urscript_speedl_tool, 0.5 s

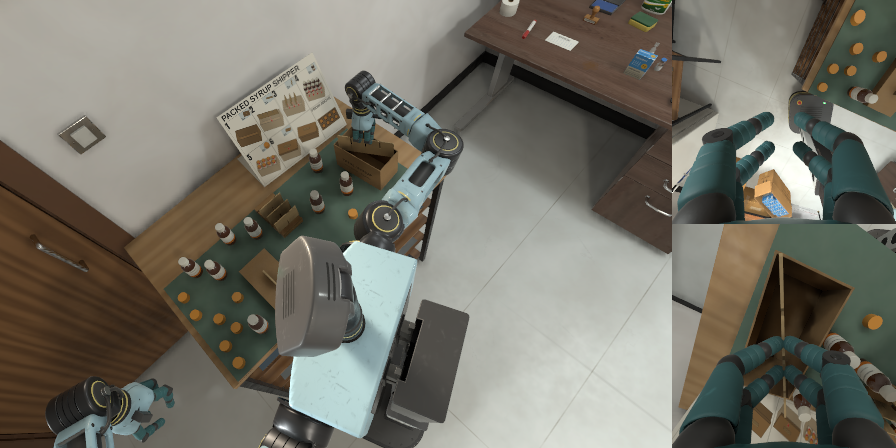R -19 974 831, 1 100 0, -29 1 -96, 0, tips 19 -7 131, 19 6 131, -19 7 131, -19 -7 131. L -474 819 20, 0 100 0, 37 0 93, 20, tips 19 18 131, 19 -18 131, -19 -18 131, -19 18 131. Base. Camera 1148, -11 88 47, 99 12 0

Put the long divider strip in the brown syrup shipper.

speedl(in_tool([0.000, 0.000, 0.111, 0.00, -0.01, -0.09]), a=5) # right
rq_move(255) # right
set_thumb([0.000, -0.003, 0.001]) # right
set_index([0.000, 0.003, 0.002]) # right
set_middle([0.000, 0.006, 0.003]) # right
set_ring([0.000, -0.004, 0.002]) # right
speedl(in_tool([0.000, 0.000, 0.000, 0.00, 0.00, 0.00]), a=5) # left
rq_move(210) # left
set_thumb([0.000, 0.000, 0.000]) # left
set_index([0.000, 0.000, 0.000]) # left
set_middle([0.000, 0.000, 0.000]) # left
set_ring([0.000, 0.000, 0.000]) # left
set_base([0.000, 0.000, 0.000])
